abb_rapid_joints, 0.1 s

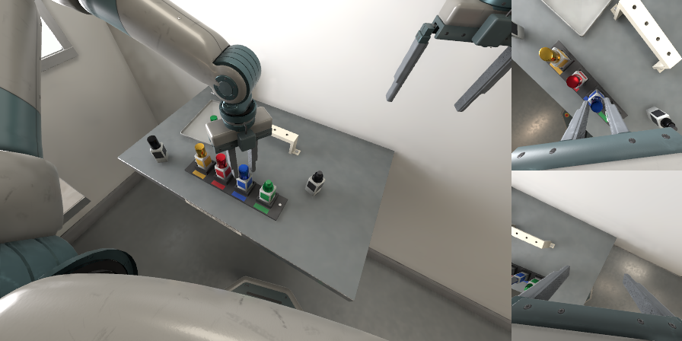R joints 120 42 -103 101 -68 93 -124, 584 -242 268, 0 0 -100, 0 -100 0, 128. L joints 118 31 -119 134 98 -64 134, 426 127 97, 0 0 -100, 63 -77 0, 37. Torso joints 671. Base. Camera 126 17 536, 56 14 -81, 25 -97 0
T_ROB_R: MoveAbsJ [119.8,42.3,-103.3,100.6,-67.5,93.2,-123.6], vmax, fine, tool0;
T_ROB_R: g_MoveTo 128.0;
T_ROB_L: MoveAbsJ [117.7,30.9,-119.0,133.9,98.3,-64.0,134.4], vmax, fine, tool0;
T_ROB_L: g_MoveTo 37.1;
Set_torso [671.5];
Set_base [0.0,0.0,0.0];

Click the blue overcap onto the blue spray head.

T_ROB_L: MoveAbsJ [117.7,31.0,-119.0,134.0,98.4,-64.0,134.4], vmax, fine, tool0;
T_ROB_L: g_MoveTo 37.6;
Set_base [0.0,0.1,0.0];
